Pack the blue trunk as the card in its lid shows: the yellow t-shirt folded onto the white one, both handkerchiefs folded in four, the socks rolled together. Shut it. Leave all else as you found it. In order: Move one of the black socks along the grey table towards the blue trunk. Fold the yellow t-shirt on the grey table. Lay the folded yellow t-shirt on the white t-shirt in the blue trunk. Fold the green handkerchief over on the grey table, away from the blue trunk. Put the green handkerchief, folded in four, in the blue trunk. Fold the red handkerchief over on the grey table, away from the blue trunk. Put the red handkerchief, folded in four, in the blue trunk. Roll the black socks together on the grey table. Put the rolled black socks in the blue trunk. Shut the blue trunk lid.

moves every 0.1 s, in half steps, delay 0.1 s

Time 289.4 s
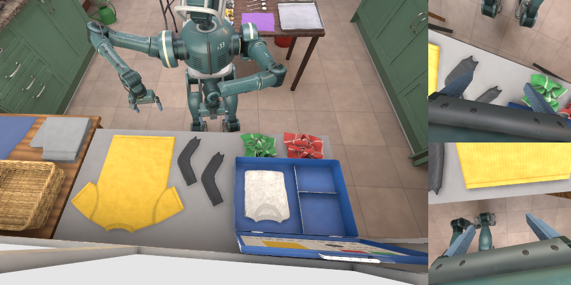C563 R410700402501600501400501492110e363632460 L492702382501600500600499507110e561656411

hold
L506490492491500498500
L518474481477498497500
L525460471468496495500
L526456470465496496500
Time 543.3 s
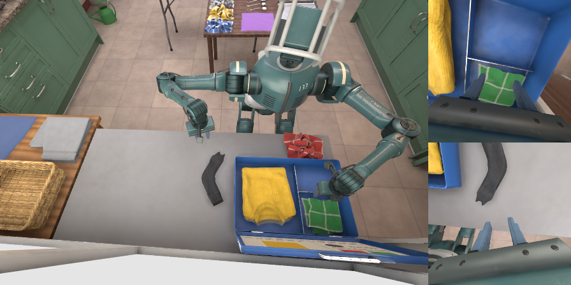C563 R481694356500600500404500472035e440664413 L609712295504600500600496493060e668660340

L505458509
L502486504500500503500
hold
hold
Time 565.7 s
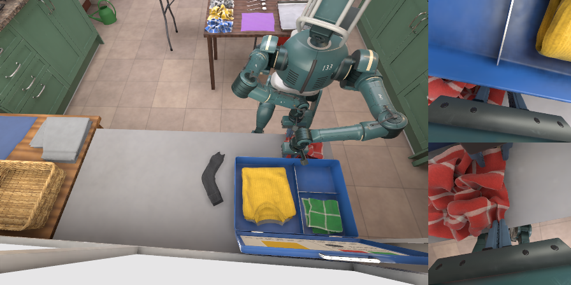C563 R593735379499598479400500506002e526648391 L587737347500600500400500506029e660662347

L500510500
L500508500502500501495
hold
L500510500
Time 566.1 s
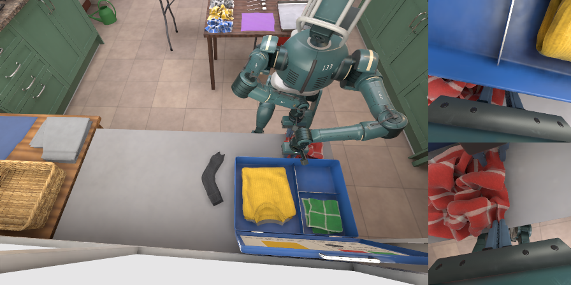C563 R593735379499598479400500506002e526648391 L587737347500600500400500506024e660662347

hold
L500508500501500498494
hold
L500510500
hold
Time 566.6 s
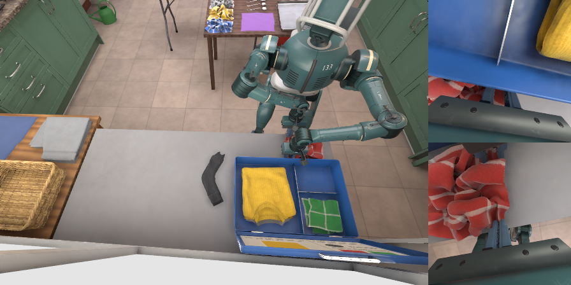C563 R593735379499598479400500506002e526648391 L587737347501600500400501506018e660662347

L500508500502500501495
hold
hold
L500510500500502500500
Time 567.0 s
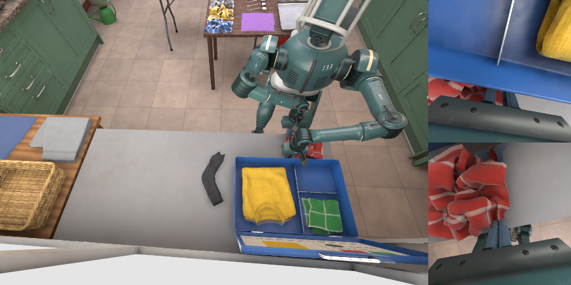C563 R593735379499598479400500506002e526648391 L587737347500600500400500506014e660662347

L500510500500502500493
L500510500500500500493
hold
L502508501500500500495
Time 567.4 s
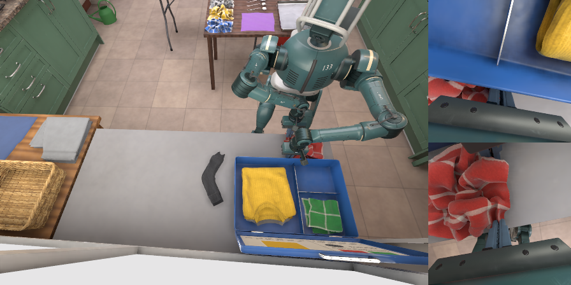C563 R593735379499598479400500506002e526648391 L587737347500600500400500506004e660662347

hold
L500510500
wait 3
L500508500
hold
hold
R498486503502500501500 L504488501
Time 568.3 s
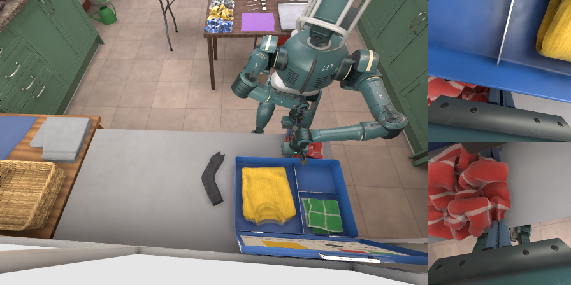C563 R593735379499598479400500506002e526648391 L587737347500600500400500506002e660662347

R498466506 L507466501
R499450504 L508448499502500501500
R501446506502500501500 L507444501
R505442506504500501500 L510442497
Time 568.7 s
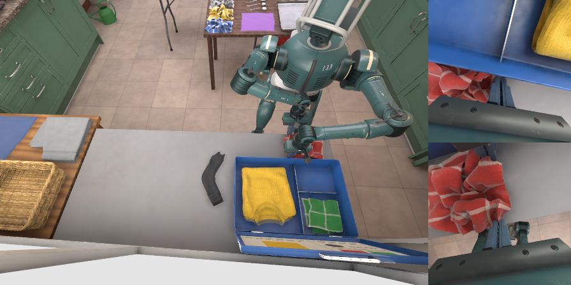C563 R592728380499598479400500506002e525645393 L588729347500600500400500507002e662659347

R510438510507500501500 L515436494
R513434510508500499500 L518434494
R513434510507502498500e501466516 L518436494
R513434510507502498500 L518436494
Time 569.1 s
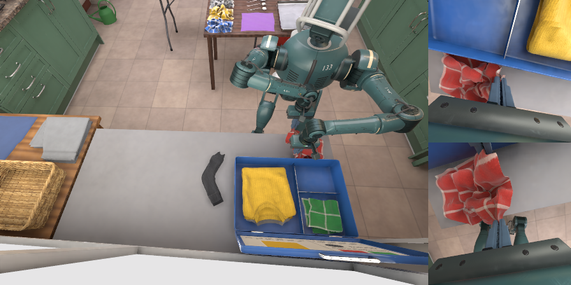C563 R595713382499599485400500506002e524637396 L591714346500600501400500506002e667651349

R514434511507500501500 L518434494
R511434511507500501500 L518434494
R511434511507500501500 L515436494
R505436509506500499500 L508438496
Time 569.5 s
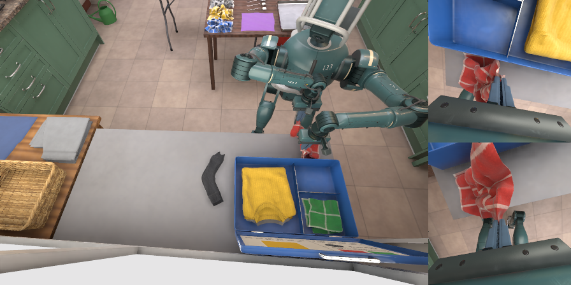C563 R597700384499599489400500507002e524632398 L595702344500600501400500507002e670647350

R501438508506500499500 L501440496
R497440508506500499500 L495438496
R495440506506500499500 L495438496
R495440506506500499500e498478519 L495438496
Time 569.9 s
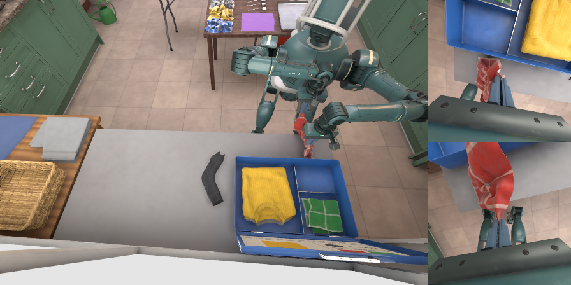C563 R597687386499600493400500506002e524628401 L595689343500600501400500506002e670641352

R497438508506500499500 L495440496
R497440508504500501500 L495440496
R497440508504500501500 L495440496
R497440508504500501500 L495440496
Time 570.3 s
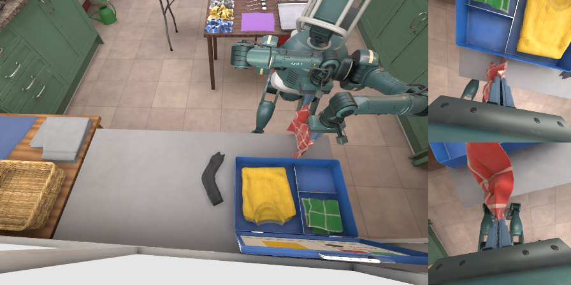C563 R596674387499600496400500506002e523624405 L594676343500600501400500506002e668636354

R497438508506500499500 L495438496e486468517
R495440506506500499500 L497438498
R496444505 L497444498e485466519
R498464503503500500500 L497464498e492476514
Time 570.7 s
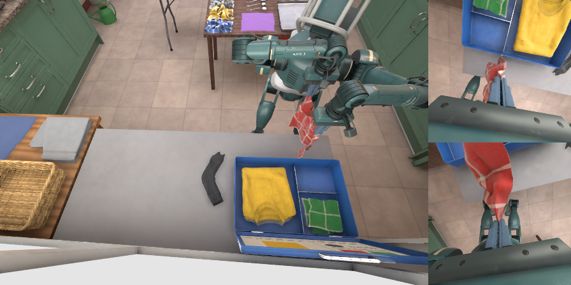C563 R596662389500600500400500506002e524621407 L593663342500600501400500506002e665630357

hold
R500500500
hold
hold
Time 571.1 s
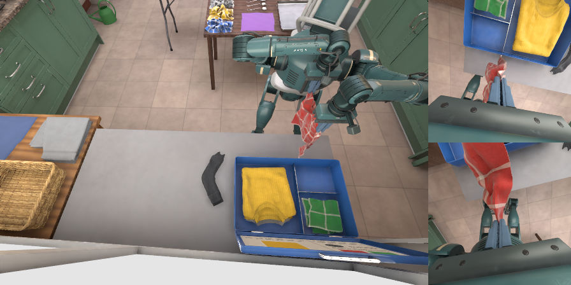C563 R595658389500600501400500506002e524619408 L593660342500600501400500506002e663627359

hold
hold
hold
hold
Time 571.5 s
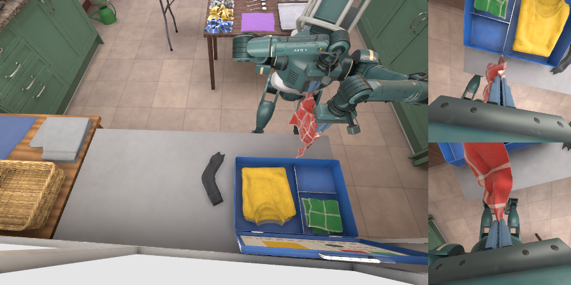C563 R595658389500600501400500506002e524619408 L593661342500600501400500506002e663627359

B501498500
B501495500
B502492500
B503488500
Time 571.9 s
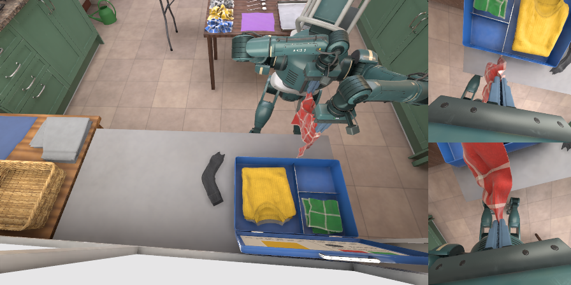C563 R594658389500600501400500506002e524619408 L592661342500600501400500506002e663627359

B504484500
B505481500
B506478500
B507475500
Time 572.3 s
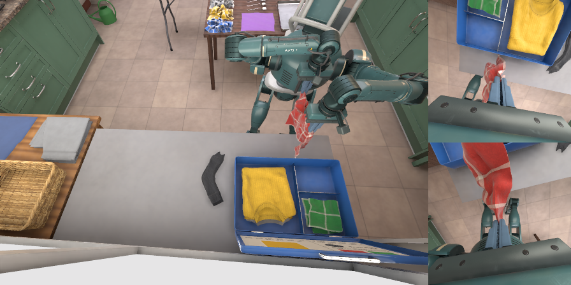C563 R587658390500600501400500506002e517619409 L584661342500600501400500506002e656627359

B507472500
B508469500
B508467500
B509465500
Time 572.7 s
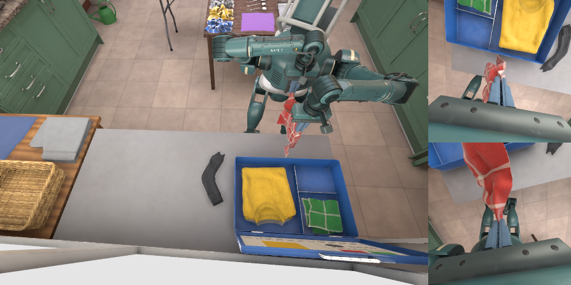C563 R575658391500600501400500506002e505619409 L572660343500600501400500506002e644627360

B509464500
B510462500
B510461500
B511460500
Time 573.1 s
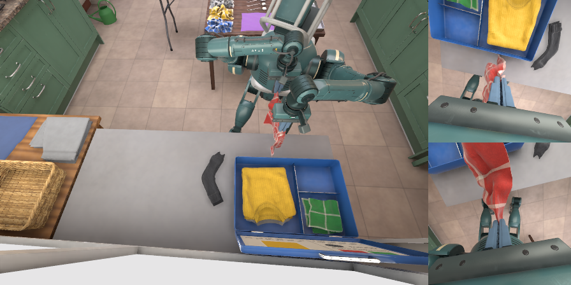C563 R559658391500600501400500506002e490619410 L556661344500600501400500506002e629627361

B511459500
B510459500
B510460500
B510461499
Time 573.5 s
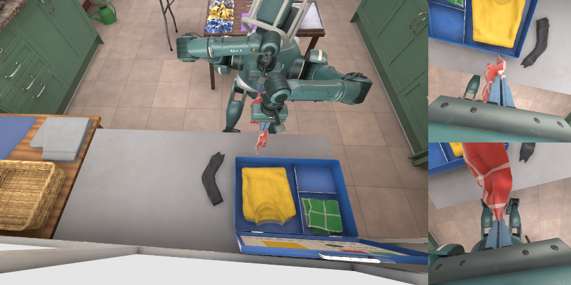C563 R541659392500600501400500506002e472619411 L538661345500600501400500506002e611627362

B510461500
L500500500 B510462500
B510463500
B509466500
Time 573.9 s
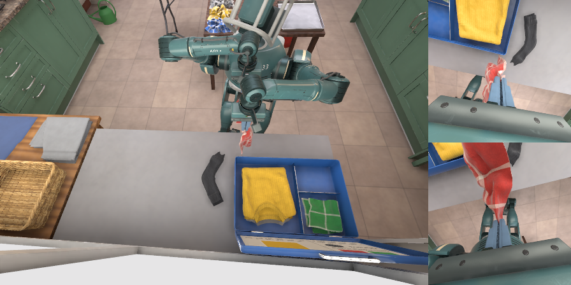C563 R524658393500600501400500506002e455619412 L522660346500600501400500506002e594627363

B508468500
B507470500
B507472500
B506476500
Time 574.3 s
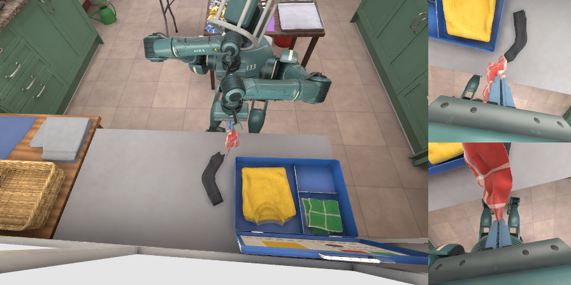C563 R509658394500600501400500506002e438619413 L507660347500600501400500506002e577627364

B506479500
B505482500
B504485500
B503489500
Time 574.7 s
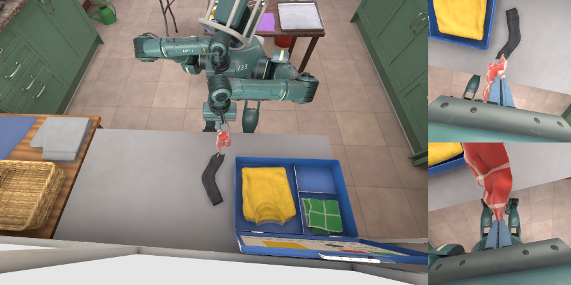C563 R502658395500600501400500506002e432619414 L499661347500600501400500506002e571627364

B502493500
B501496500
B501497500
B503495500
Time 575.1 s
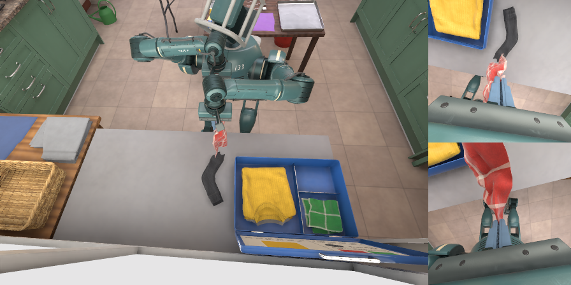C563 R499658395500600501400500506002e428619414 L496660347500600501400500506002e567627364

B506491500
B509486500
B512482500
B515477500
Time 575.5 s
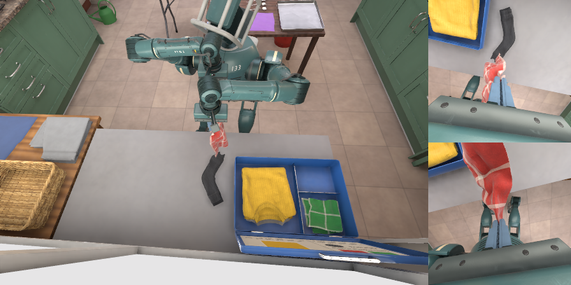C563 R494658394500600501400500506002e424619413 L492660346500600501400500506002e563627363

B518473500
B520470500
B522468500
B524465500
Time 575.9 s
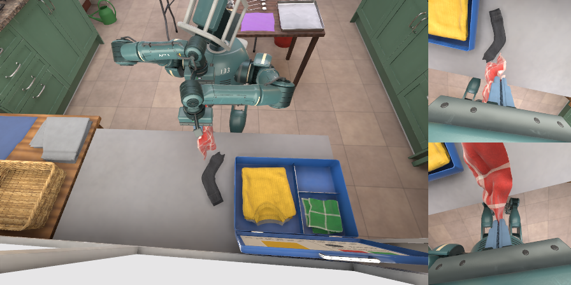C563 R481658390500600501400500506002e412619409 L478660342500600501400500506002e551627360

B525463500
B526462500
B526461500
B526461500
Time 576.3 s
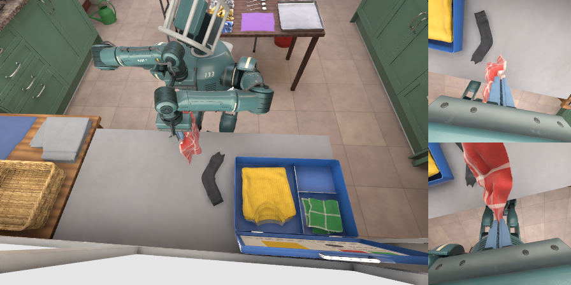C563 R461658384500600501400500506002e389619403 L458660336500600501400500506002e528627353

B526461500
B525462500
B524464501
B523467501
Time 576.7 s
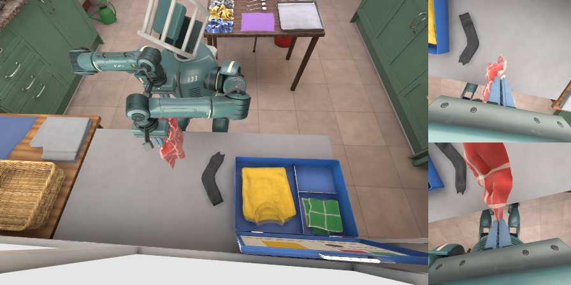C563 R444659379500600501400500506002e375619399 L441661332500600501400500506002e514627349

B521469500
B519472500
B516476500
B514480500
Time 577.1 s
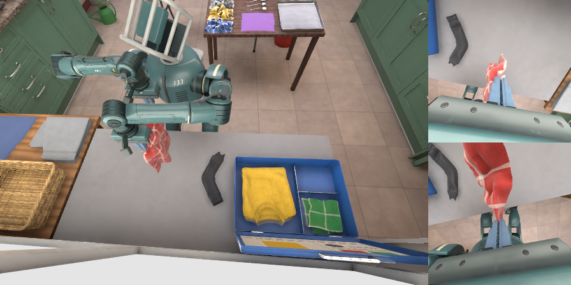C563 R428658374500600501400500506002e357619393 L426661327500600501400500506002e496627344

B511484500
B508488500
B504493500
hold
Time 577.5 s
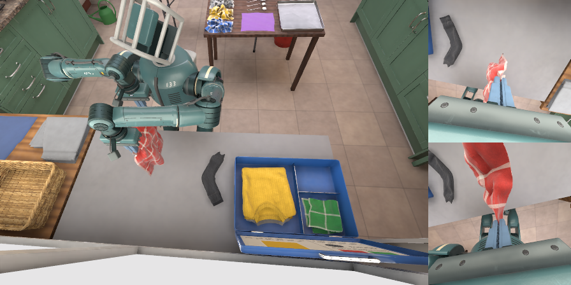C563 R422659373500600501400500506002e351619391 L419661325500600501400500506002e490627342

hold
hold
hold
hold
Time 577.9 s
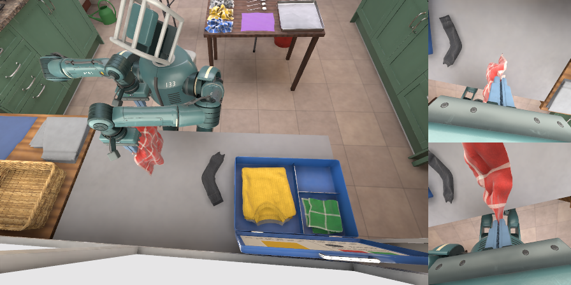C563 R422658373500600501400500506002e351619392 L420660325500600501400500506002e490627342

hold
hold
hold
hold
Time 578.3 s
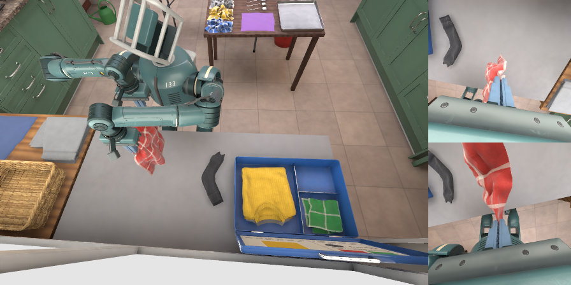C563 R422658373500600501400500506002e351619392 L420660325500600501400500506002e490627342

hold
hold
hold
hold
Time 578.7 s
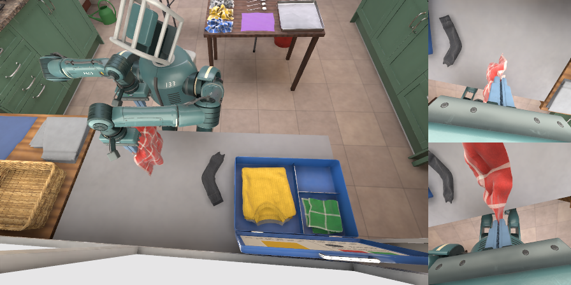C563 R422658373500600501400500506002e351619392 L420660325500600501400500506002e490627342

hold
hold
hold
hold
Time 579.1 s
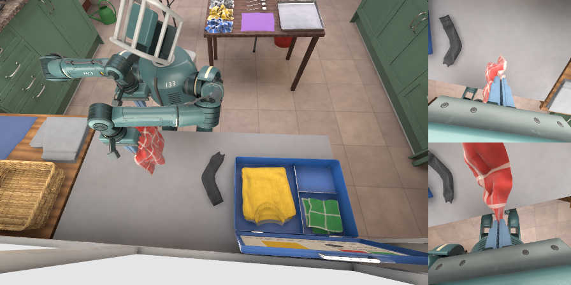C563 R422658373500600501400500506002e351619392 L420660325500600501400500506002e490627342

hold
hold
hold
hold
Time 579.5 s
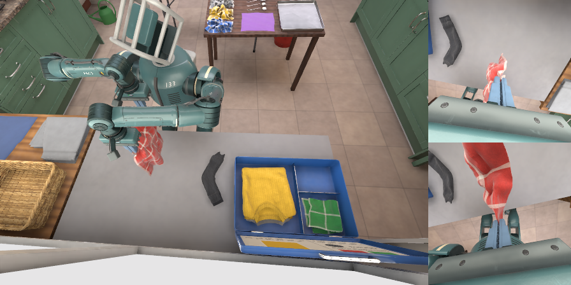C563 R422658373500600501400500506002e351619392 L420660325500600501400500506002e490627342

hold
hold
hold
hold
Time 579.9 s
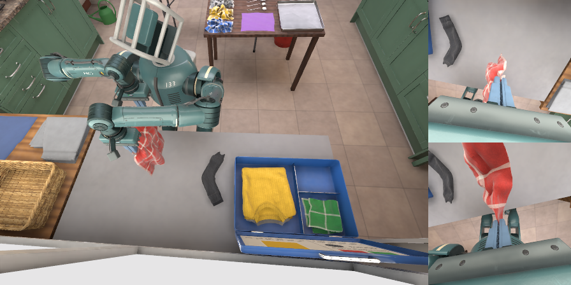C563 R422658373500600501400500506002e351619392 L420660325500600501400500506002e490627342

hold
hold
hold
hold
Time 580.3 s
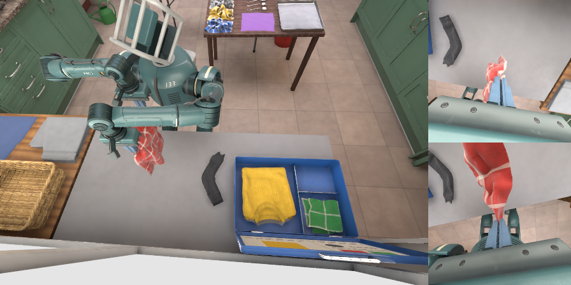C563 R422658373500600501400500506002e351619392 L420660325500600501400500506002e490627342

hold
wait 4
R476508494500500503500 L477508487499500504500
R456518488499500507500 L453516476499500507500
R441522485500500510500 L439522470501500508500
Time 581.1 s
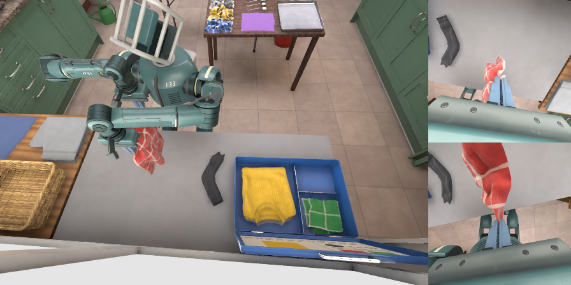C563 R420659372499600501400499506002e350620392 L417661324498600501400498506002e489627342

R443522486501500511500 L441520472500500510500
R444520487500500510500 L444520471499500512500
R444522487500500510500 L442520470499500512500
R444522484500500510500e474502520 L442520470500500510500
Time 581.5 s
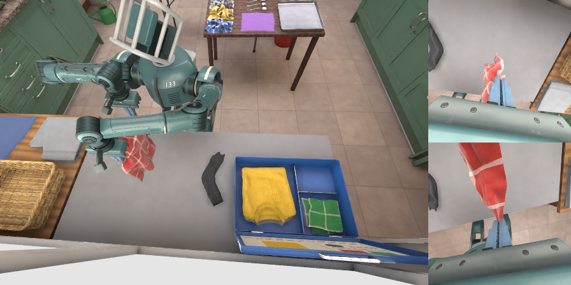C563 R406665369491600501401491506002e342624394 L403667317491600501401490506002e477632341

R444522484501500511500e478492528 L442518470500500510500
R443518486500500510500e476498524 L444518471500500510500
R444520487500500510500 L444520471499500512500
R444522487500500510500e474524505 L442520470497500510500
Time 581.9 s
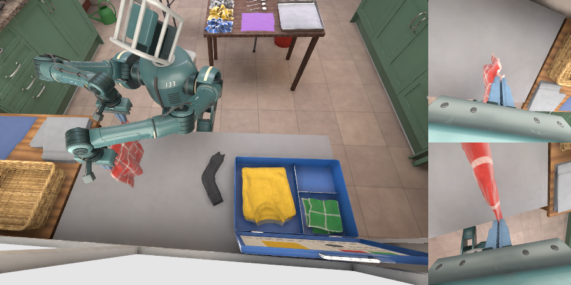C563 R394669365484599501401484506002e337625398 L391671311484599502402484506002e466636342

R451524488500500510500e476526502 L449522471498500509500
R485534491500500500500 L482532481500500500500
R521546496499500492500 L520546488499500492500
R541552499500500487500 L542554492497498488500
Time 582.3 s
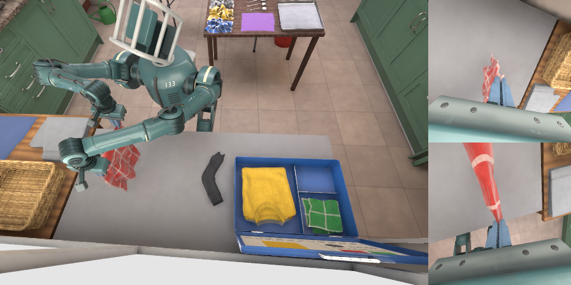C563 R389675363482598501402482506002e333629398 L385676308482598502402482507002e459639344

R546552500501500486500 L546554496498498486500
R547548501500500487500 L548546497500500487500
R550542501500500490500 L549540495500500490500
R553536501501500493500 L552538495499500492500
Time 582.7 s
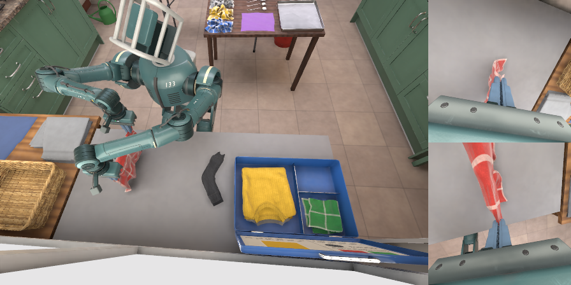C563 R399686363491600500401491506002e335634392 L396688307492600501401492507002e468643338

R553536501501500493500 L552536495498498493500
R553536501500500490500 L552536495501498493500
R552538502500500490500e525512474 L551536497501500493500
R550536501501500493500e528508474 L551536497499500492500
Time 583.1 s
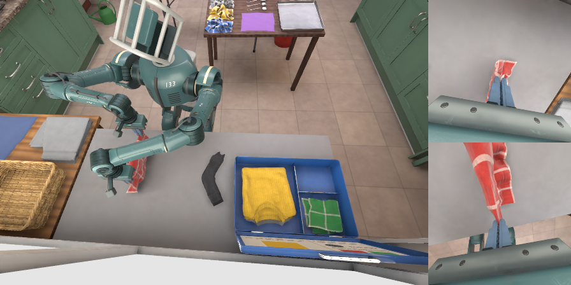C563 R409693362497600499400497506002e340637386 L406695306497600501400496507002e478645335

R553536501501500493500e531510473 L552536495499500492500
R554538499e536512470 L555536495
R556540500e543512468 L556538496
R558540500e549512467 L556538496
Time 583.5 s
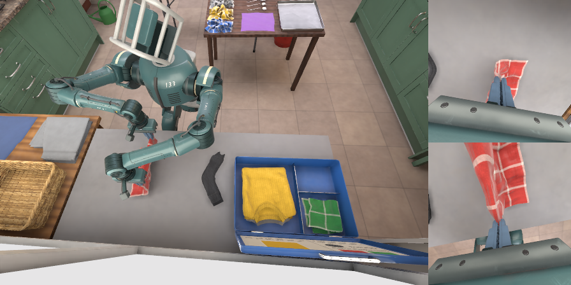C563 R420701361499600499400499506002e348639380 L416703305500600500400500507002e487647333

R558540500501500498500 L556540496
R558538500 L556540496
R558540500 L556538496
R558540500 L559538495
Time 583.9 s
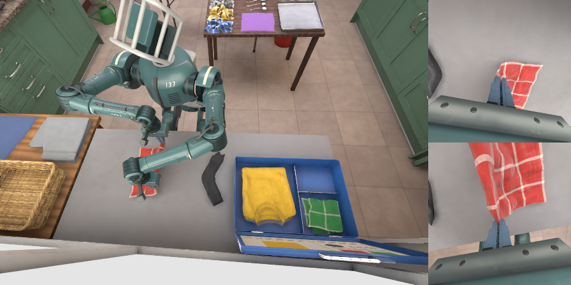C563 R431709361500600500400500506002e358642374 L427711305500600500400500507002e498651332

R557538501 L556538496
R554536502 L554536496
R550532501 L548532497
R550530501 L548530497
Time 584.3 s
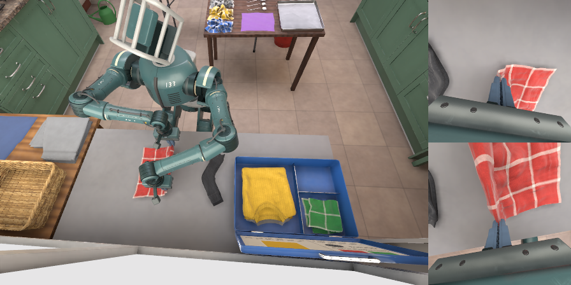C563 R440716360500600499400500506002e366645370 L437718304500600500400500507002e506653333

R549530502e550512488 L548528497e538506509
R549532502 L548528497
R548530500 L546528496
R548530500 L545530497
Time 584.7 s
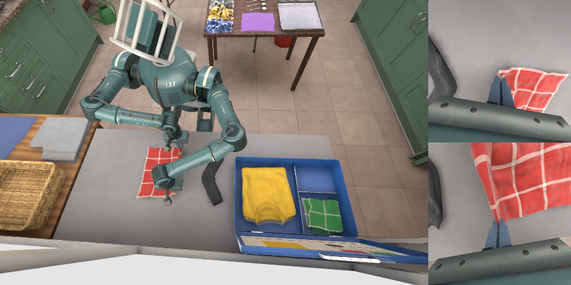C563 R450722360500600499400500506002e376648368 L446724303500600500400500507002e514656334

R544528502 L542526498
R530518503 L528516499
L513506500
L503500500
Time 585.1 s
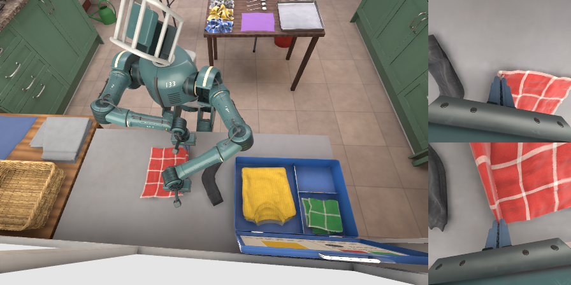C563 R457727359500600499400500506002e384652367 L453728303500600500400500507002e520658336

hold
R502496504 L498496499
R488476503 L486474499
R472456503 L470454499
R462456503 L463454499
